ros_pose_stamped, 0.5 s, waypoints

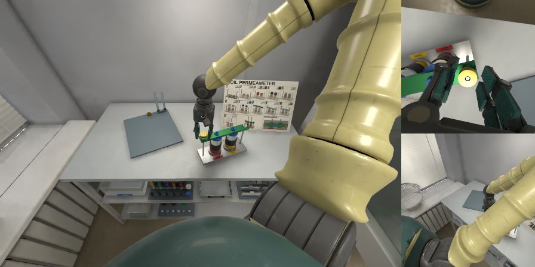R 502 -381 190, 0 1 -100, 75 66 0, 41. Head -39 45. Camera 113 -51 705, 55 -44 -71, -63 -78 0
pose: {position: {x: 0.5020, y: -0.3810, z: 0.1900}, orientation: {x: -0.411, y: -0.912, z: -0.003, w: 0.004}}
gripper: {position: 0.0411}
head: {pan: -0.677, tilt: 0.792}

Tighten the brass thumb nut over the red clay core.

pose: {position: {x: 0.5024, y: -0.3819, z: 0.1897}, orientation: {x: 0.028, y: -1.000, z: -0.006, w: 0.001}}
head: {pan: -0.675, tilt: 0.791}
